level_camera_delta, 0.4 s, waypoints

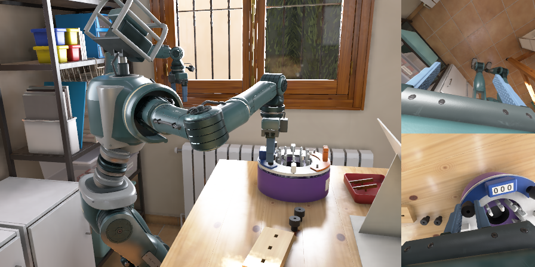R 193 341 954, -1 100 -1, 26 1 97, 25. L -111 278 1649, 0 100 0, 48 0 -88, 110. Base. Camera 465, -1 27 96, 100 3 0

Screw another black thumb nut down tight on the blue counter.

R500500500499602498492 L500500500 B500500500
